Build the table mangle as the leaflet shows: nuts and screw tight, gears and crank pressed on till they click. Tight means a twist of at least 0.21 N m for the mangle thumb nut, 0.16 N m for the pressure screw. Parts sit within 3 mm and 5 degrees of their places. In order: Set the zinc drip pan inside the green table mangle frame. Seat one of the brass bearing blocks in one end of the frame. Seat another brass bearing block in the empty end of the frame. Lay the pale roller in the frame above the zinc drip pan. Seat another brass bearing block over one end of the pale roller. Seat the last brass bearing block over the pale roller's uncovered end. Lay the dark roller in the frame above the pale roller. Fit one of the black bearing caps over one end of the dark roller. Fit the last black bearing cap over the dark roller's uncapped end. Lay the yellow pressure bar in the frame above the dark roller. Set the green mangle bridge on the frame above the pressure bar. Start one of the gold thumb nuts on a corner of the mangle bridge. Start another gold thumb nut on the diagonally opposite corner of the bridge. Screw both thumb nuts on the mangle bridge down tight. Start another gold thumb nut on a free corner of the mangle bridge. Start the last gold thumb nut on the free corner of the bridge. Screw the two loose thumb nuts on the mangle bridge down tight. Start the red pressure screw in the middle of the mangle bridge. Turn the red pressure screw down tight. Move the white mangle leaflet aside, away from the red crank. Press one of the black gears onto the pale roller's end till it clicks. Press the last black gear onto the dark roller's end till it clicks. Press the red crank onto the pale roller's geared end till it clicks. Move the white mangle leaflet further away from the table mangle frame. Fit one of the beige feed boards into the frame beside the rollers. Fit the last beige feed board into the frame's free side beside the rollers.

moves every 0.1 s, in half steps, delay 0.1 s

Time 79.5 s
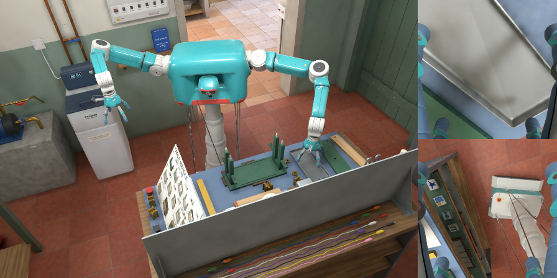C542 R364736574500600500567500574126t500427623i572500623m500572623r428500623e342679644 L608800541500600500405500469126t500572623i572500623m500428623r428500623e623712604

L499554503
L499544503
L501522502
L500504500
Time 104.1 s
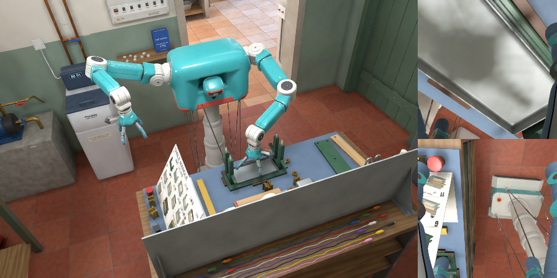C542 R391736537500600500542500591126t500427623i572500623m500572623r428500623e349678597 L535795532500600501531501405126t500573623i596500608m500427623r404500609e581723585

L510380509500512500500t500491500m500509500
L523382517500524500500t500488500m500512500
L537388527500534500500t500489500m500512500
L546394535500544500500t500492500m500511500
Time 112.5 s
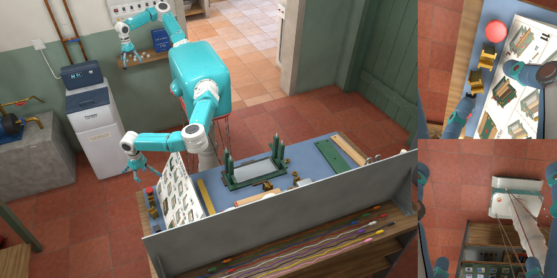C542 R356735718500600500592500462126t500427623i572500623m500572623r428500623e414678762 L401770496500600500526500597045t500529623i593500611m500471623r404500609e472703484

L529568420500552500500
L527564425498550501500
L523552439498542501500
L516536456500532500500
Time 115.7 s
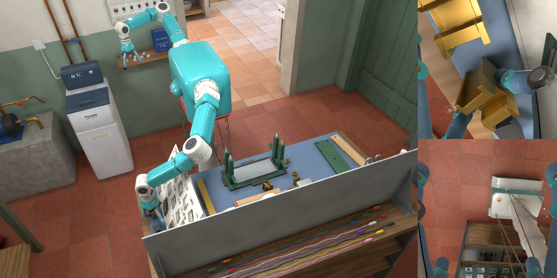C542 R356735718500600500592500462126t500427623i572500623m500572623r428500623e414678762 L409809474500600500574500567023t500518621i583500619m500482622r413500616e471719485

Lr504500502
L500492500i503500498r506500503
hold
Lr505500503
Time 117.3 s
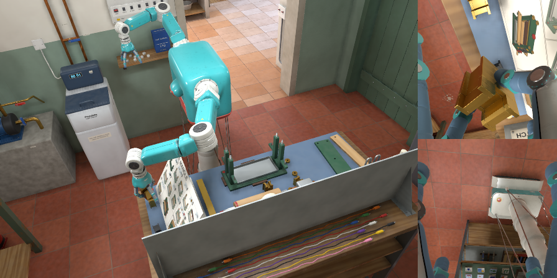C542 R356736718500600500592500462126t500427623i572500623m500572623r428500623e414678762 L409767473500600500570500571023t500518621i582500619m500482622r425500622e480700484

L483384538500486500500
L471402563500480500500
L460428586500474500500e455486505
L451454602500472500500e445492506
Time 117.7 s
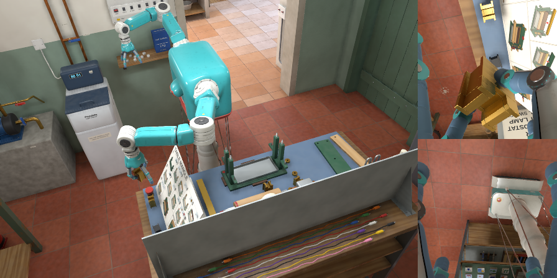C542 R356735718500600500592500462126t500427623i572500623m500572623r428500623e414678762 L405743481500600500562501579023t500517621i582500619m500482622r425500622e478694485

L447474610502470499500e433502509
L448484611502470499500e426504513
L448486611500470500500
L447486614501470502500
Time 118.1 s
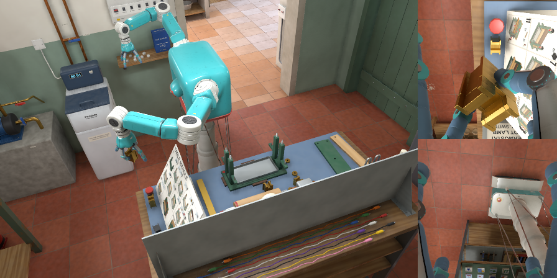C542 R356736718500600500592500462126t500427623i572500623m500572623r428500623e414678762 L394736504500600500544500590023t500517621i583500619m500482622r425500622e464693487

L447486614501470502500
L448486611500470500500
L448484611500470500500
L448484611501470502500
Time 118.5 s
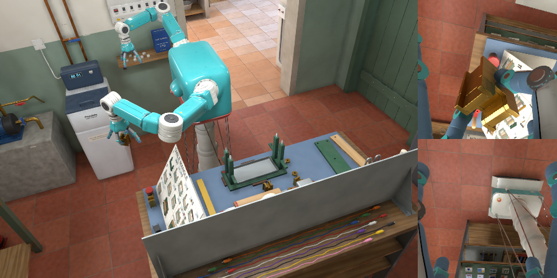C542 R356735718500600500592500462126t500427623i572500623m500572623r428500623e414679762 L382734528500600499523500597023t500517621i583500619m500482622r425500622e445694494

L448484611501470502500
L448486611501470502500
L449486613500470500500e427484581
L449484613502470499500
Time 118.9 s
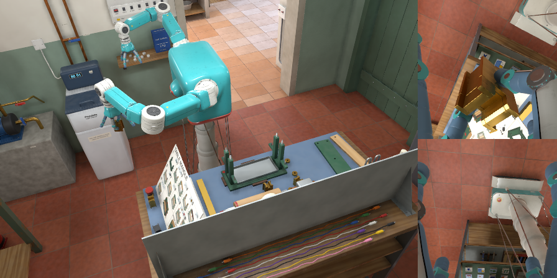C542 R356735718500600500592500462126t500427623i572500623m500572623r428500623e414679762 L370732552500600499501501600023t500517621i583500619m500482622r425500622e426693508

L450484611501470502500
L450486606501472502500
L458486593501476502500
L468488573500482500500
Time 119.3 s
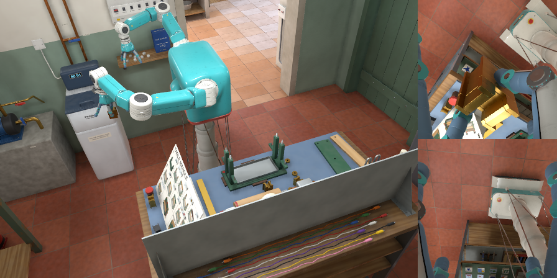C542 R356736718500600500592500462126t500427623i572500623m500572623r428500623e414678762 L358730576500600500479500598023t500517621i583500619m500482622r425500622e412689529

L482490545500488500500
L493494517
hold
hold
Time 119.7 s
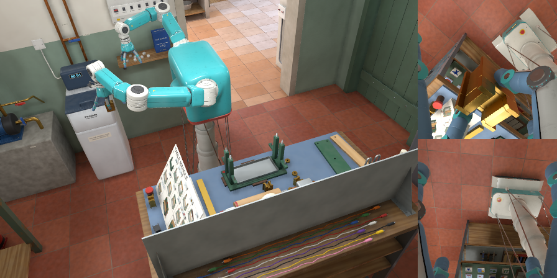C542 R356736718500600500592500462126t500427623i572500623m500572623r428500623e414678762 L353729587501600500469501595023t500517621i583500619m500482622r425500622e408688540

hold
hold
hold
L504496501
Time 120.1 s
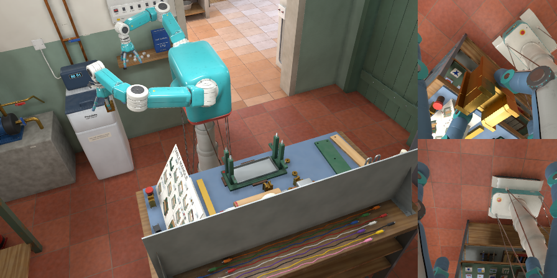C542 R356736718500600500592500462126t500427623i572500623m500572623r428500623e414678762 L353729587500600500469500595023t500517621i583500619m500482622r425500622e408688540

hold
hold
hold
B500500501
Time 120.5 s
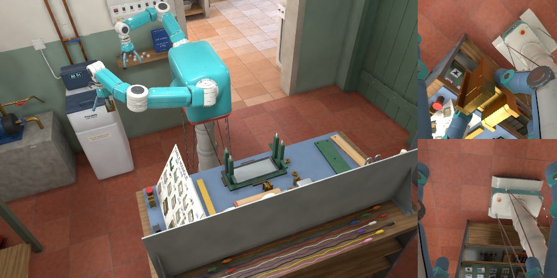C542 R356736718500600500592500462126t500427623i572500623m500572623r428500623e414678762 L354729587500600500470500595023t500517621i583500619m500482622r425500622e408688540

B500500505
B500500513
B500500521
L506494500 B499501528
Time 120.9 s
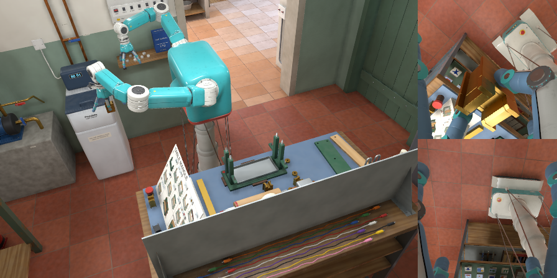C542 R354736716500600500593500464126t500427623i572500623m500572623r428500623e412678761 L354730584500600500467500595023t500517621i583500619m500482622r425500622e409688539

B499502533
R502498499 B499503539
L499496498 B499504544
B499505550
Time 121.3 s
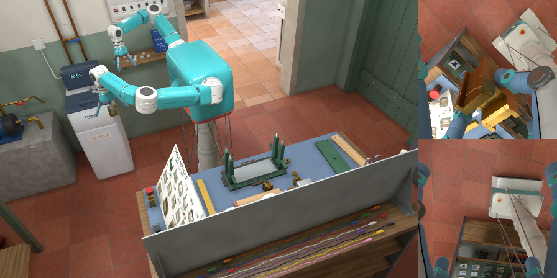C542 R346736705500600500596500473126t500427623i572500623m500572623r428500623e400678756 L360729575500600500458500591023t500517621i583500619m500482622r425500622e418688535

B499507556
B499508561
R502498499 B499510565
L502496499 B499512570
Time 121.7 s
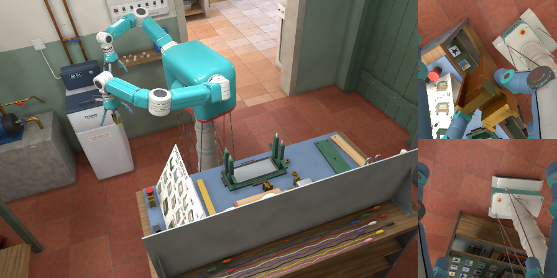C542 R336736688500600500599500487126t500427623i572500623m500572623r428500623e381678745 L369729561500600500446500584023t500517621i583500619m500482622r425500622e433689529

B500514574
R500496500 L502494499 B500516578
R499498498 B501518580
R500498500 B502520584
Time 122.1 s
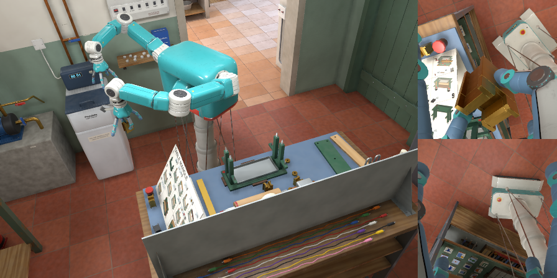C542 R326736658500600500599500511126t500427623i572500623m500572623r428500623e359677727 L388729541500600500428500569023t500518621i583500619m500482622r425500622e454689526

L503496497 B502523584
B502525581
B502527581
B502530576
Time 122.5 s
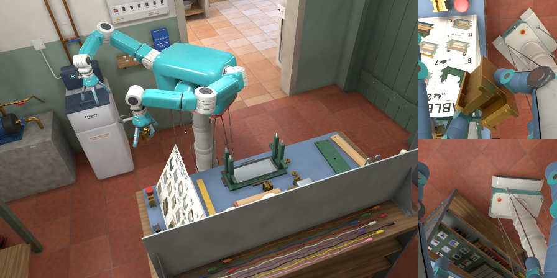C542 R322736619500600500593500537126t500427623i572500623m500572623r428500623e337677696 L414729524500600500412500547023t500517621i583500619m500482622r425500622e481689527

R502498499 B501533572
B501535574
B501538575
B500540570
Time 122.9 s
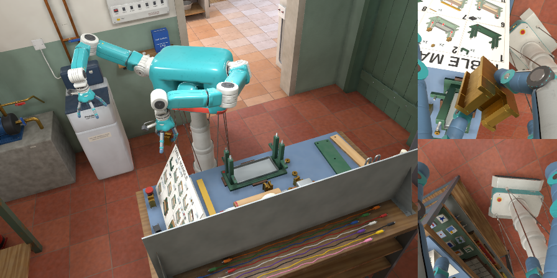C542 R328736584500600500581500559126t500427623i572500623m500572623r428500623e323677661 L440729514500600500403500523023t500517621i583500619m500482622r425500622e505689534

B500543562
B499545563
B500548557
B499551551
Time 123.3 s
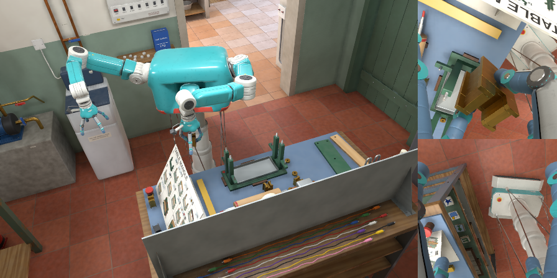C542 R341736552500600500565500576126t500427623i572500623m500572623r428500623e318677624 L466729510500600500400500500022t500517621i583500619m500482622r425500622e526688545

B499552547
B498555540
R499498503 B498557534
L498496501 B497559529
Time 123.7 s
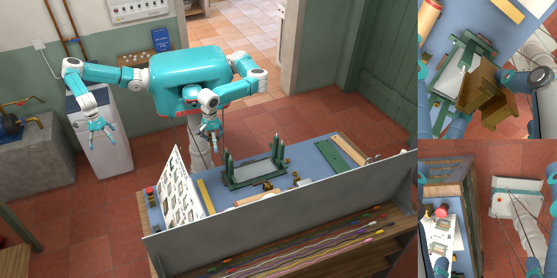C542 R357736529500600500549500587126t500427623i572500623m500572623r428500623e321677594 L488729511500600500402500482022t500517621i583500619m500482622r425500622e540689557

R501496502 B497561524
B497563520
B497564516
R501498502 B496566505
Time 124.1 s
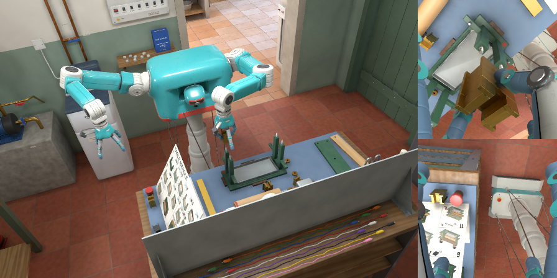C542 R370735515500600500538500592126t500427623i572500623m500572623r428500623e326677574 L501729513500600500405500469022t500517621i583500619m500482622r425500622e548689566

B495567503
B495565519
hold
hold
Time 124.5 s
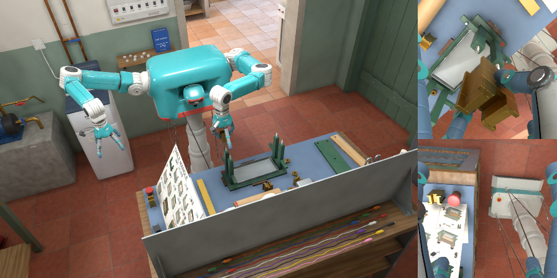C542 R369736516501600500538500593126t500427623i572500623m500572623r428500623e325678576 L501729516501600500405501469022t500517621i583500619m500482622r425500622e547689567

hold
hold
hold
L501492508
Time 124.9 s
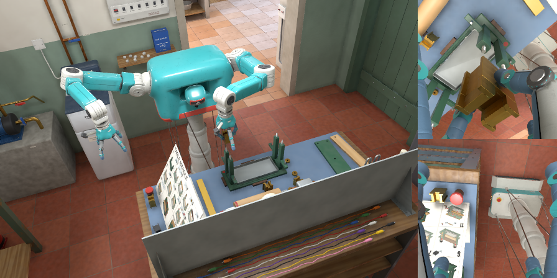C542 R369736517500600501539499592126t500427623i572500623m500572623r428500623e326678575 L500729514500600500404501471022t500517621i583500619m500482622r425500622e549689568

hold
hold
hold
hold
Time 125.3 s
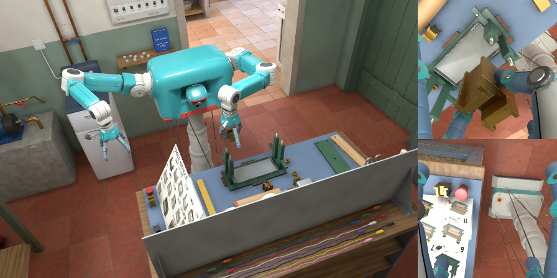C542 R375736512500600501535500594126t500427623i572500623m500572623r428500623e328678570 L507730515500600501406500466022t500517621i583500619m500482622r425500622e551689571

L493516515 B500500501
R501496504 L493544522
R512498492500498500500 L505574521500500500500
R511498490 L496584525498504501500
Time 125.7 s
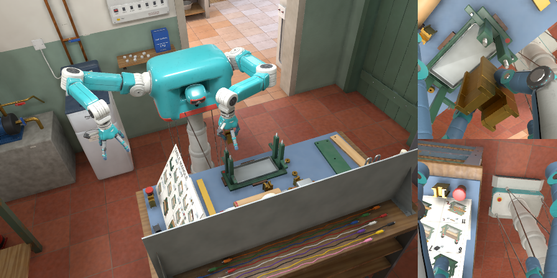C542 R374736514500600500536500593126t500427623i572500623m500572623r428500623e329677571 L505736518500600500406500467022t500517621i583500619m500482622r425500622e553691570

R497498503 L483570525500504500500
R488496513 L478546521500504500500
R491496510 L485522512500504500500
R497498503 L498508501
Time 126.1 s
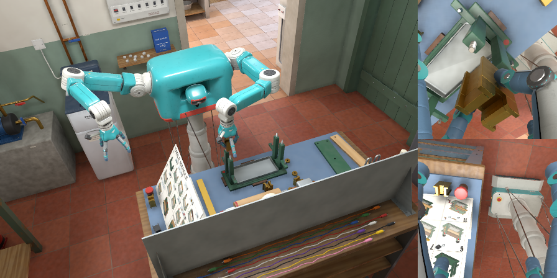C542 R374735513500600500534500594126t500427623i572500623m500572623r428500623e330676569 L502751522500600500405500469022t500517621i583500619m500482622r425500622e556699571

L501498497
R497498503500502500500
hold
hold
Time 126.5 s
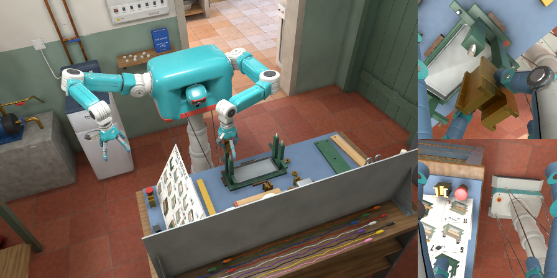C542 R374736513500600500535500594126t500427623i572500623m500572623r428500623e329678570 L503752522500600500405500470022t500517621i583500619m500482622r425500622e556700571

L499516503t500473481m500539468
L497538503502500499500t500477486m500534476
L495538504t500480489m500530481
L496524501t500483491m500527484
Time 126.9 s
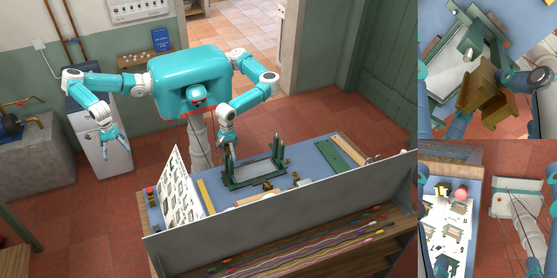C542 R374736513500600500535500594126t500427623i572500623m500572623r428500623e329678570 L502757522500600501405501470023t500518621i583500619m500482622r425500622e556703571

L499518503t500484492m500524486
L499520503t500485493m500522488
L499526503t500486493m500521489
L499534504t500487493m500520489
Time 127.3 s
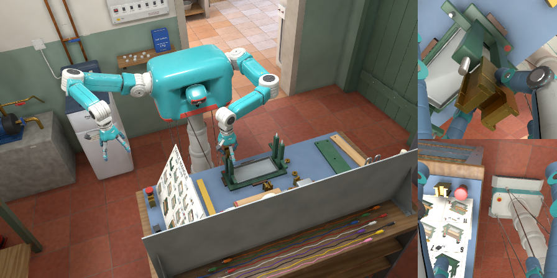C542 R374736513500600500535500594126t500427623i572500623m500572623r428500623e329678570 L502762522500600501405501470024t500519622i583500619m500482622r425500622e555706571

L499520503t500487493m500519490
L499504504
Lm500518491
hold
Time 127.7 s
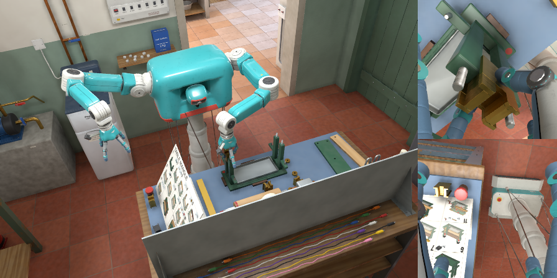C542 R374736513500600500535500594126t500427623i572500623m500572623r428500623e329678570 L502767522500600501405501470024t500519622i583500619m500482622r425500622e555708571

L497496503t500487494
L490508501
L483520500m500518491
L478520497t500489494
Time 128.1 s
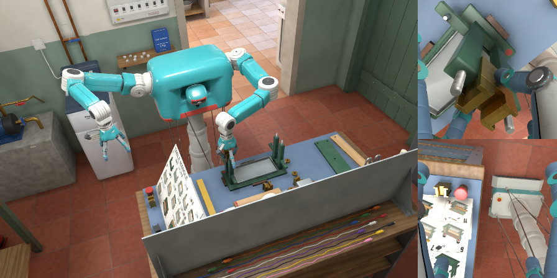C542 R374735513500600500535500594126t500427623i572500623m500572623r428500623e329678570 L501769521501600501405501469024t500517622i583500619m500480623r425500622e555709570

L473516497t500493496i501500499m500516493
L473512497t500500499m500508498
L476508498t500505502i501500500m500504499
L483508500495502510500t500508503m500505498
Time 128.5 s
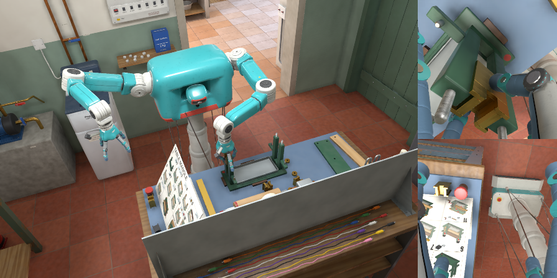C542 R375735513500600500535500594126t500427623i572500623m500572623r428500623e329678570 L499773521501600501405502469029t500513619i581500620m500470626r425500622e551711569

L490508501492502520500t500505502m500509497
L499506504489500529500t500504501m500510497
L503502503489500536500t500507501i503500498m500508497r496500498
L501502504488500538500t500508501i508500495m500508496r489500495
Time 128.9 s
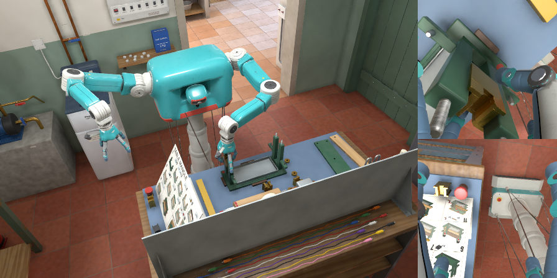C542 R374736513500600500535500594126t500427623i572500623m500572623r428500623e329678570 L498775521486599495406485470040t500520622i583500619m500466626r425500622e557715572

L501500504488500538500t500507501i509500494m500508496r488500494
L501502504488500538500t500506501m500508496r487500492
L503502503488500538500t500506500i504500497m500506496r490500493
L508508504487500536500t500505500i505500496m500498500r491500493
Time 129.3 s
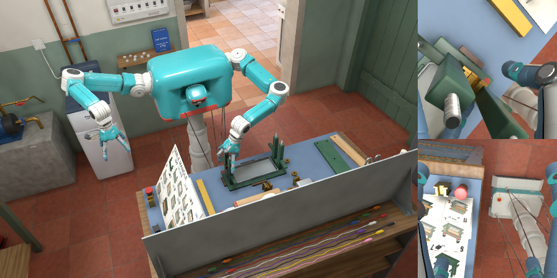C542 R374736513500600500535500594126t500427623i572500623m500572623r428500623e329678570 L498776521462592488412461472043t500527623i591500613m500471622r414500616e569723579

L510510505487500536500i504500496m500495502r494500495
L508516506488500534500r496500497
L510518505490500531500i502500498m500497501
L510522505491500529500i502500498
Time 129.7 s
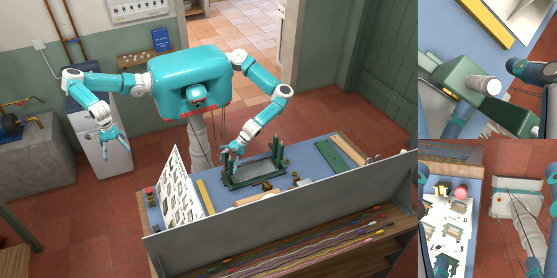C542 R374736513500600500535500594126t500427623i572500623m500572623r428500623e329678570 L499779521438575480428434478051t500532623i593500611m500468623r405500609e576733589

L510526505492500526500i502500498
L506530504495500517500
L501530502
L498528501i502500498
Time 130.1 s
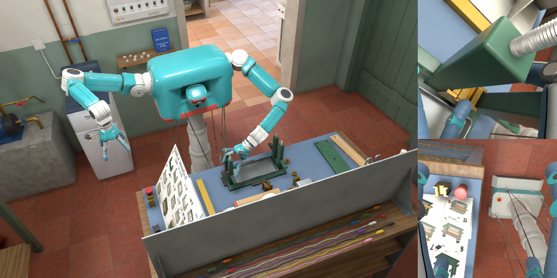C542 R374736513500600500535500594126t500427623i572500623m500572623r428500623e329678570 L501784522427564476439423481052t500532623i592500612m500467623r404500609e578744596

L501528502i502500498
L501522504i502500498
L501516504
L499512503m500493503
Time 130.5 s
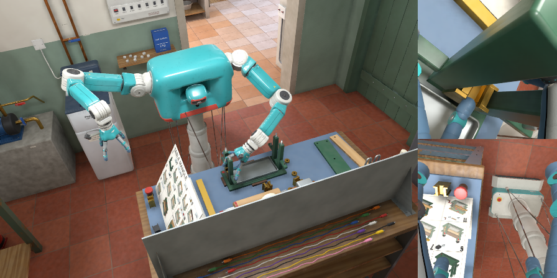C542 R374735513500600500535500594126t500427623i572500623m500572623r428500623e329678570 L502789522427564476439423481045t500532623i590500614m500474621r404500609e576746597

Li504500497m500489504
Lm500486504
Lm500484505
Li503500497m500482505
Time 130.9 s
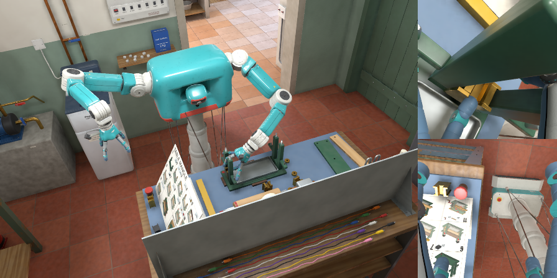C542 R374736513500600500535500594126t500427623i572500623m500572623r428500623e329678570 L502790522427564476439423481043t500532623i592500612m500477620r404500609e576747597

Ri504500498r496500498 Li503500497m500480505
Ri512500494r488500494 Li503500497m500478505
Ri512500494r488500494 Li502500498m500477505
Ri518500488r482500488 Lm500475504
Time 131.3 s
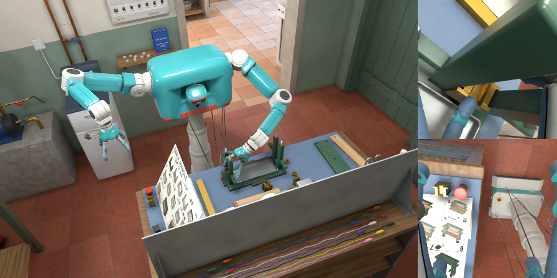C542 R374735513500600500535500594126t500427623i579500620m500572623r421500620e329678570 L502789522427564476439423481044t500532623i593500612m500475621r404500609e576747597

Ri515500489r485500489 Lm500474504
Li502500498m500472504
Li502500498m500471503
Li502500498m500470503
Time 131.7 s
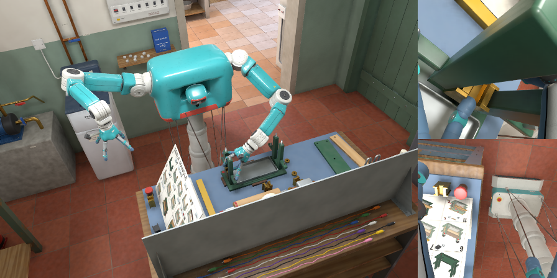C542 R374735513500600500535500594126t500427623i594500610m500572623r406500610e329678570 L502789522427564476439423481045t500532623i591500613m500474622r404500609e576746597

Rt500504500m500496500 L501510504m500469503
Rt500512500m500488500 L520498508501500497500m500468502
L539478516504500492500i504500497m500468502
Rt500510500m500490500 L541434515507500478500m500485500
